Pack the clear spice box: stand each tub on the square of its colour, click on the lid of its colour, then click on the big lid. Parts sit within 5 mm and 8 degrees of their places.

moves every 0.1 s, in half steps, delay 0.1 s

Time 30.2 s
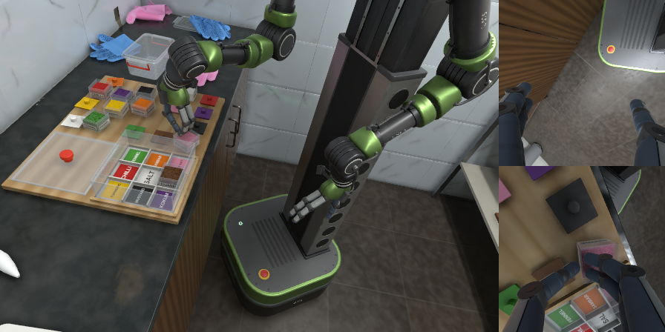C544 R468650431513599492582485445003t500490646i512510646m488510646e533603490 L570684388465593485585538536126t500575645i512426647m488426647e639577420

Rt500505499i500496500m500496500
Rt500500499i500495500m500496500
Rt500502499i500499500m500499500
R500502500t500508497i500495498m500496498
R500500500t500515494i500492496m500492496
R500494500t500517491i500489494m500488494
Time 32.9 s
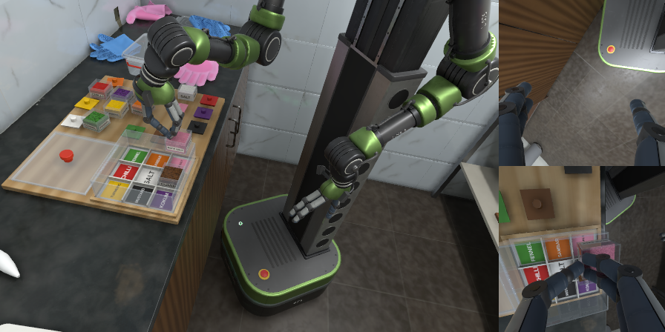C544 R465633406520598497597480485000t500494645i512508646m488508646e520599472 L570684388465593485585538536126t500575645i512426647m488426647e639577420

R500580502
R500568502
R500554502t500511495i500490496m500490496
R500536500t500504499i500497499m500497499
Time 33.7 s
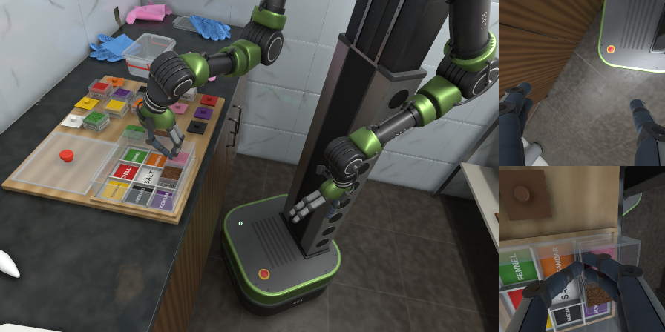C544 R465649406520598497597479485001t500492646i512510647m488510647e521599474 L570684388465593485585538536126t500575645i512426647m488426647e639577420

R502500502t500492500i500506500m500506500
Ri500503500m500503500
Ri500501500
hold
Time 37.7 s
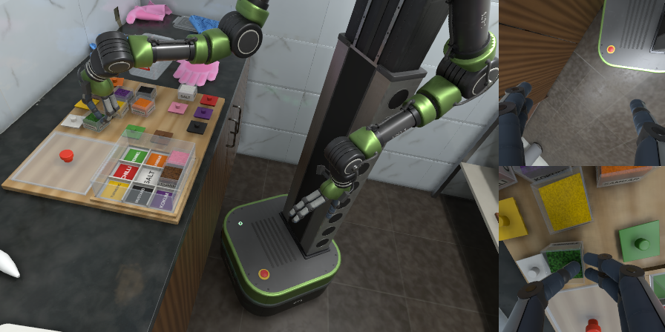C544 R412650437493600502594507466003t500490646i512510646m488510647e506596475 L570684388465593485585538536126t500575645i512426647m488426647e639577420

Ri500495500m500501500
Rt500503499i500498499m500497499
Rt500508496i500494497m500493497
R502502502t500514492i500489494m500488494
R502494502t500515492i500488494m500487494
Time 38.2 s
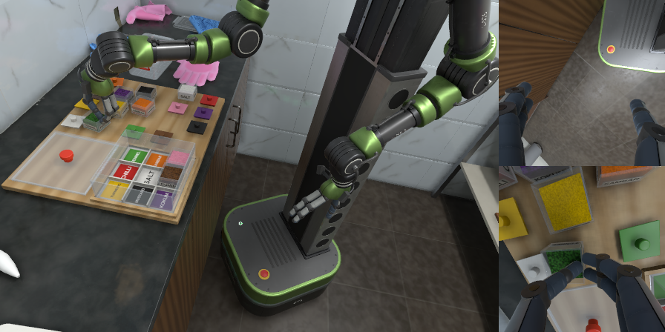C544 R412650437493600502594507466000t500493645i512508646m488508646e506596475 L570684388465593485585538536126t500575645i512426647m488426647e639577420

R506476499
R509454494500498500500
R527434479500494500500i500488495
R552422459500490500500
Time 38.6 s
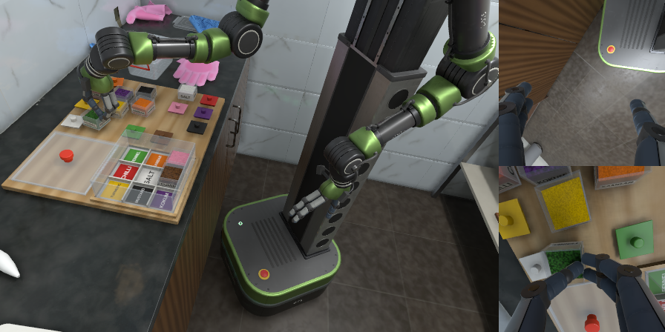C544 R413645436493600502594507467000t500494645i512508646m488508646e507596475 L570684388466593485585537536126t500575645i512426647m488426647e639577420

R579422438500488498500
R596430423500486498500
R605440415500486498500
R611452412500484498500
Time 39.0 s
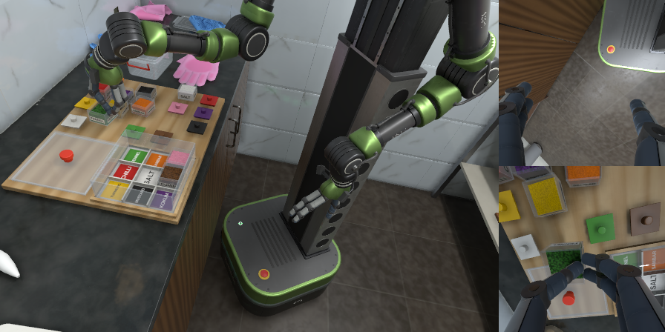C544 R427633425494600502596507474000t500494645i512508646m488508646e512597474 L570684388466593485585538536126t500575645i512426647m488426647e639577420

R607466415500486498500
R600480420500486498500
R582496435500488498500
R561510453
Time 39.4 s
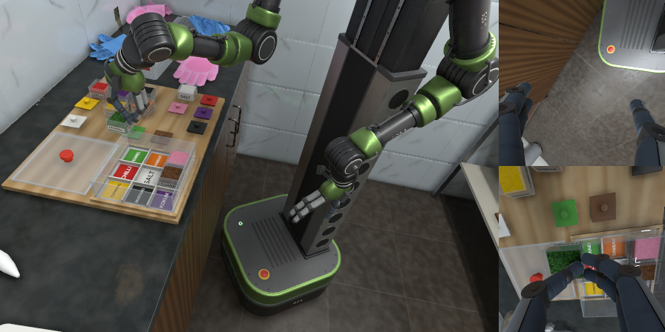C544 R443629412494600501598506482000t500494645i512508646m488508646e517598471 L570684388465593485585538536126t500575645i512426647m488426647e639577420

R538516471500494500500
hold
hold
hold
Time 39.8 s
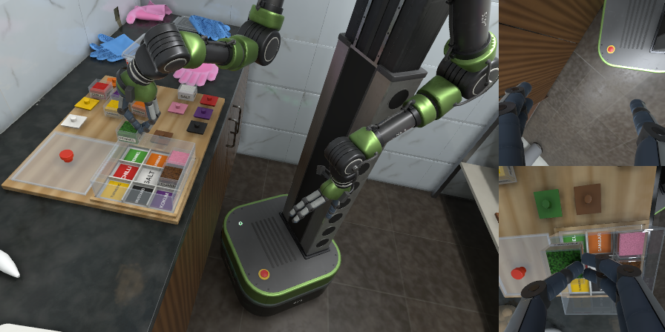C544 R448631408494600501599506484000t500494645i512508646m488508646e519598471 L570684388465593485585538536126t500575645i512426647m488426647e639577420

R502500502
hold
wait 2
R498526502
R498552502500500498500
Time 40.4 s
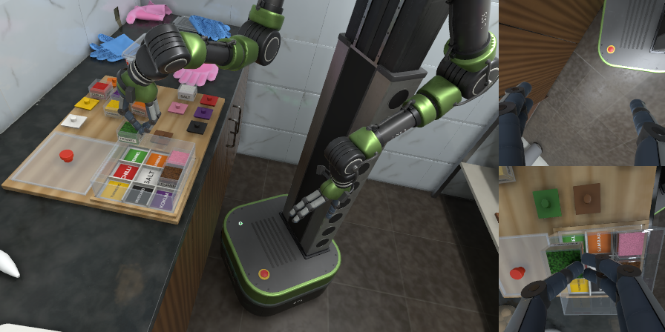C544 R448632408494600501599506485000t500494645i512508646m488508646e519598471 L570684388465593485585538536126t500575645i512426647m488426647e639577420

R499574504
R498578502
R500568502
R500554502t500510495i500491496m500491496
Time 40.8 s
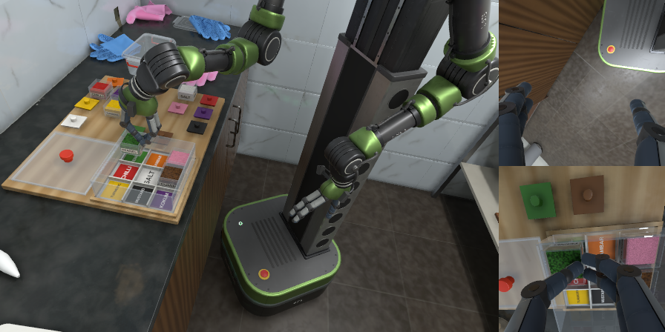C544 R448644408495600501599505484000t500494645i512508646m488508646e520599473 L570684388465593485585538536126t500575645i512426647m488426647e639577420

R500536502t500503499i500497499m500497499
R500522502t500499500i500501500m500501500
Rt500498500i500502500m500502500
R502504502t500497500i500503500m500503500
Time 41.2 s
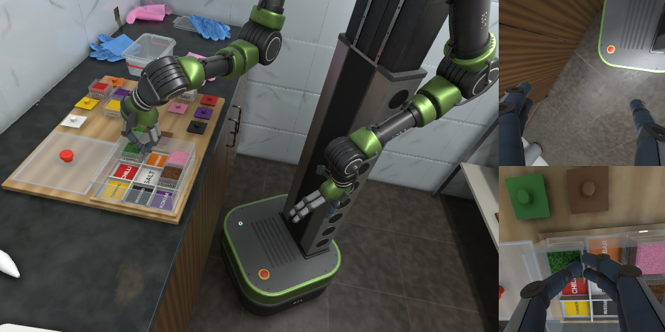C544 R447649408495600501599505485000t500492645i512509646m488509646e520599473 L570684388465593485585538536126t500575645i512426647m488426647e639577420

Rt500496500i500504500m500504500
Rt500494500i500505500m500505500
Rt500493500m500503500
Rt500494500i500502500m500502500
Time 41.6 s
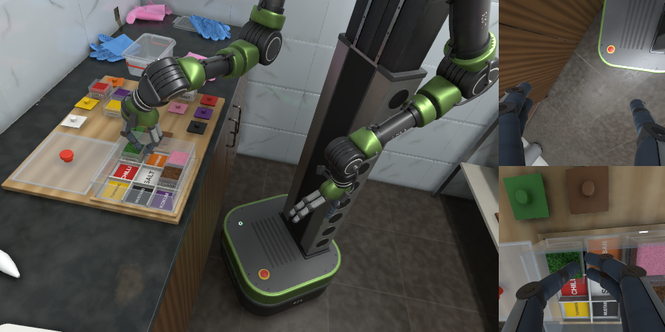C544 R448649408495600501599505485010t500486645i512514646m488514646e520599473 L570684388465593485585538536126t500575645i512426647m488426647e639577420

R500492502t500498500
R500476502
R495454507500510500500
R489432516500526500500
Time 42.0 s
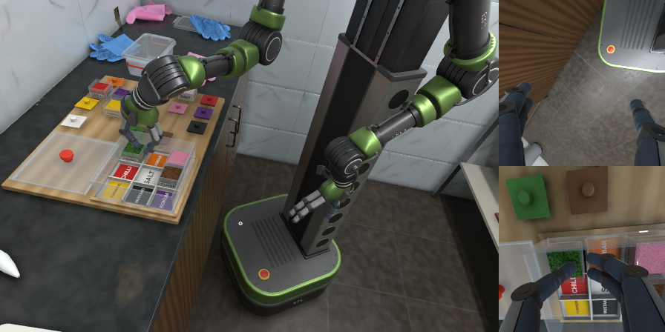C544 R448646408495600501599505484013t500484645i512514646m488514646e520599473 L570684388465593485585538536126t500575645i512426647m488426647e639577420

R472422537500544502500
R452424563500558502500
R432440587500566500500
R420460601500570500500
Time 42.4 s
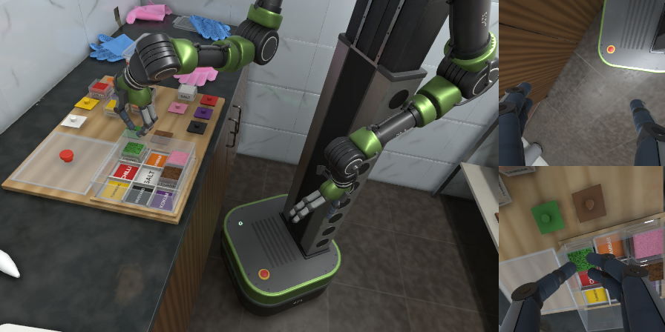C544 R441634416495600502590506457013t500484645i512514646m488514646e516597471 L570684388465593485585538536126t500575645i512426647m488426647e639577420

R413478608502570500500
R414494612502572500500
R412504612502572502500
R414514612502572502500
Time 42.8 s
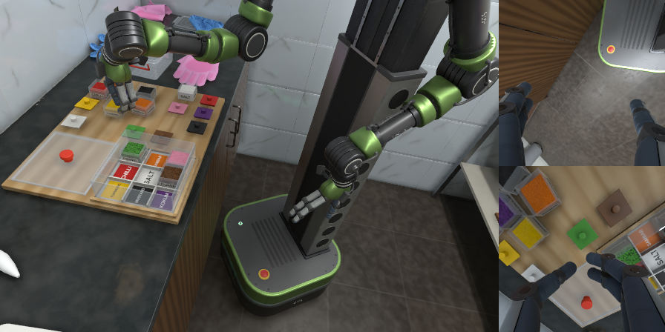C544 R429632432496600504570505429013t500484645i512514646m488514646e509596471 L570684388465593485585538536126t500575645i512426647m488426647e639577420

R414520612502570502500
R414524612502570500500
R415530610502570500500
R415534610502570500500
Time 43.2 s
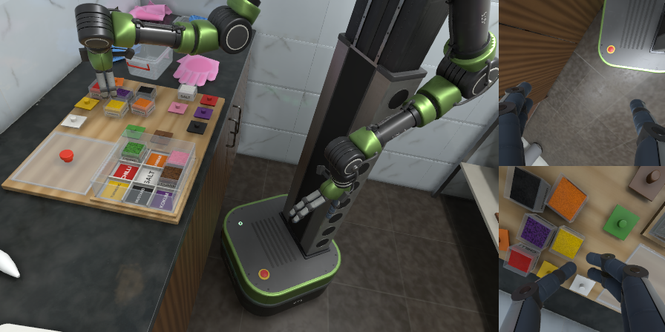C544 R412636452499600506531506405013t500484645i512514646m488514646e495590472 L570684388465593485585538536126t500575645i512426647m488426647e639577420

R420538603502568502500
R429536595502562502500
R442532579500552502500
R457526560500540502500
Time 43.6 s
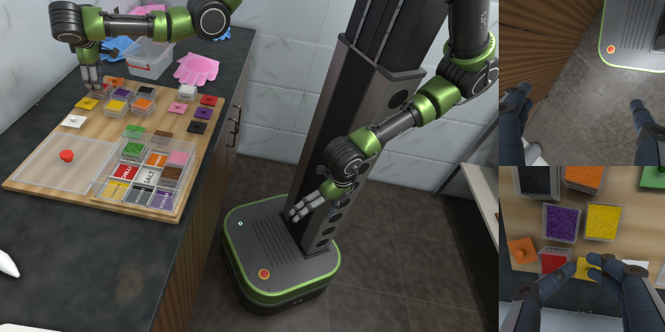C544 R400643468501600507496507400013t500484645i512514646m488514646e480581475 L570684388466593485585538536126t500575645i512426647m488426647e639577420

R472516539500526502500
R487508520
hold
hold
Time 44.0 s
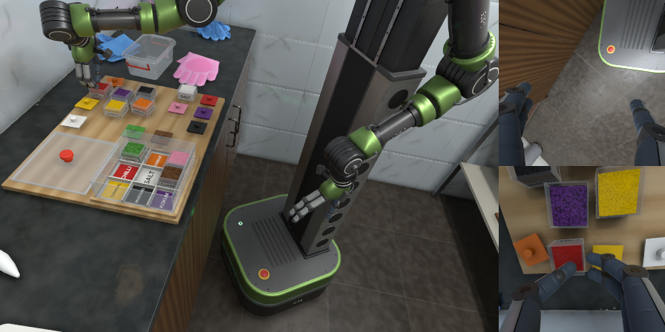C544 R396645473501600507485507401013t500484645i512514646m488514646e475577476 L570684389466593485585538536126t500575645i512426647m488426647e639577420

hold
R502516500
R502532500500502500500t500503500i500496500m500496500
R502536500m500495500
R502526500t500504500i500495500
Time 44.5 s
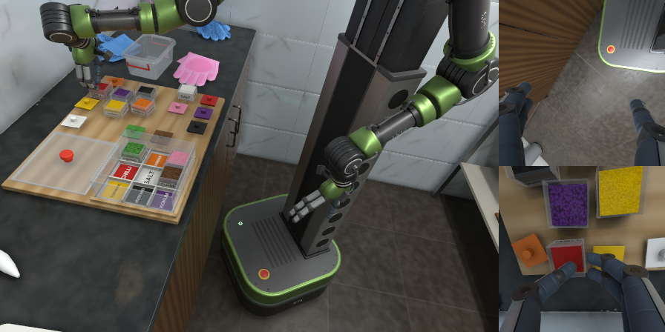C544 R396647473501600507484507401012t500485645i512514646m488514646e474577476 L570684388466593485585538536126t500575645i512426647m488426647e639577420

Rt500504500i500495500m500495500
R502504500i500495500m500495500
Rt500504501i500495500m500498500
Ri500501500m500501500
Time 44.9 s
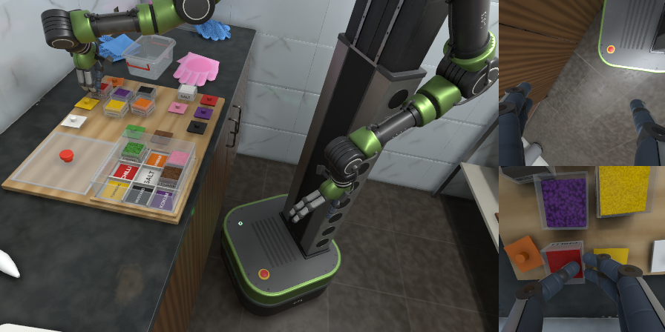C544 R396650473501600507484507402003t500489645i512509647m488509647e473576475 L570684388465593485585538536126t500575645i512426647m488426647e639577420

Rt500504500i500501499
Rt500501499i500497499m500498499
R502502502t500506497i500492497m500492497
R502494500t500511494i500487495m500488495
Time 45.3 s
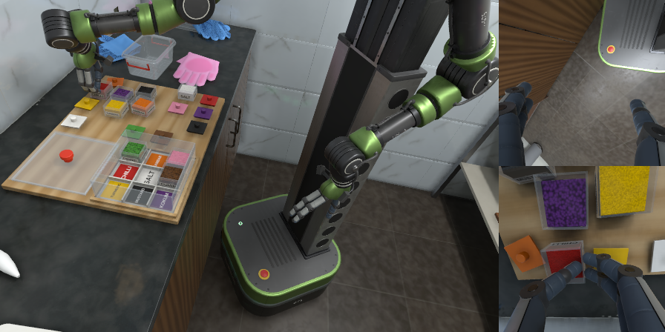C544 R396650473501600507484507402001t500491645i512509647m488509647e473576475 L570684388465593485585538536126t500575645i512426647m488426647e639577420

R504476497500496500500t500514493i500485494m500486494
R505452493500490500500i500487494
R513434471500478500500i500488495m500488495
R526428439500462500500
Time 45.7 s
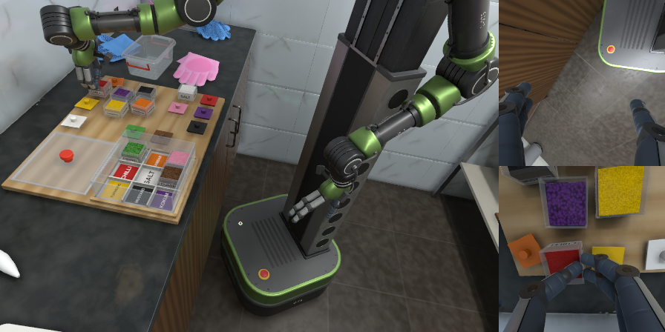C544 R396645472501600507488507401000t500493644i512506646m488507646e476578475 L570684389466593485585537536126t500575645i512426647m488426647e639577420

R539432406500446500500
R549442384500438500500
R558452375500434500500
R563462372500434500500
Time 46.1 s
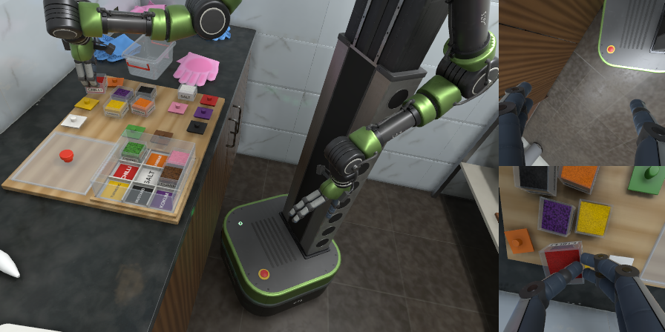C544 R403635455499600507520507402000t500493644i512506647m488507646e485584470 L570684388466593485585538536126t500575645i512426647m488426647e639577420

R568470373500434500500
R572474374498434498500
R574478376498432498500
R578482375498432498500
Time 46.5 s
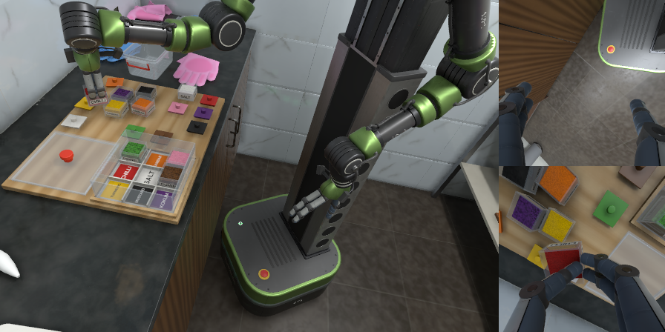C544 R414630434497600506555507416000t500493644i512506647m488507646e495588465 L570684388466593485585538536126t500575645i512426647m488426647e639577420

R583486378500432500500
R585488378498434500500
R590492383498434500500
R592496385498434500500
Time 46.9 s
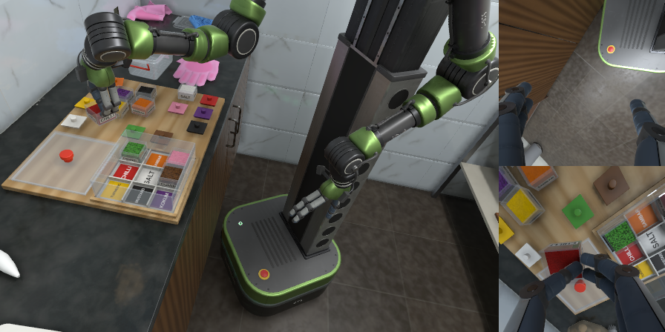C544 R427628414495600504582506443000t500493644i512506647m488507646e504591462 L570684388466593485585537536126t500575645i512426647m488426647e639577420

R591500393500436500500
R585504404500442500500
R572510423500452498500
R555516444498462498500
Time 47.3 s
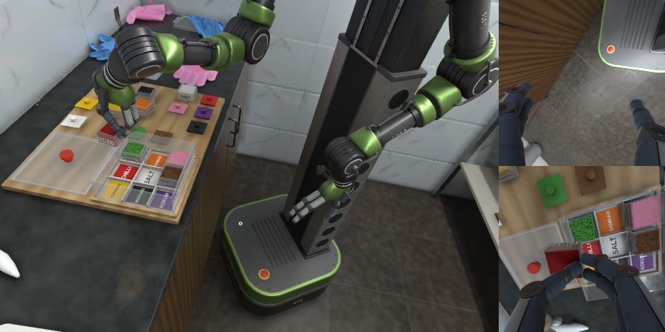C544 R441629397494600502596506473000t500493644i512506647m488507646e511592459 L570684388465593485585538536126t500575645i512426647m488426647e639577420

R535516466498474498500
hold
hold
hold
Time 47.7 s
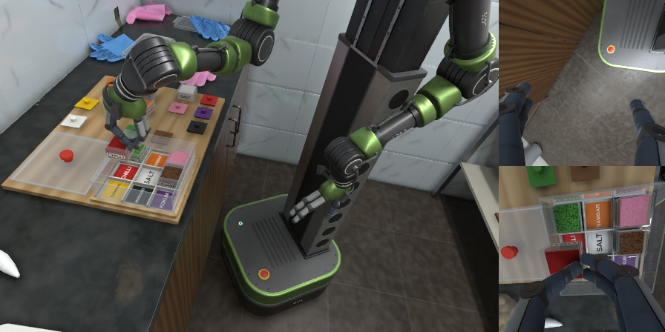C544 R446631392495600501599506484000t500493644i512506647m488507646e513593460 L570684388465593485585538536126t500575645i512426647m488426647e639577420

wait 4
R501498504
hold
hold
hold
R502526502
